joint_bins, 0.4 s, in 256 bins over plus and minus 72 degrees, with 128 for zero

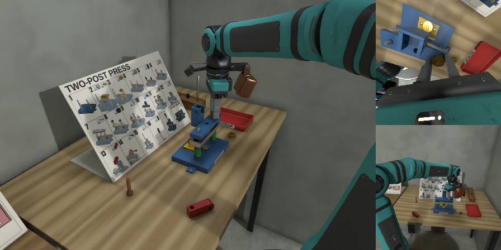R joints 53 -12 116 0 76 107, 341 -370 136, 0 0 -100, 34 -94 0, 33. Camera 245 383 530, 20 -84 -51, -97 -24 1

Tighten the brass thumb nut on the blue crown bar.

128 128 128 128 129 45 78
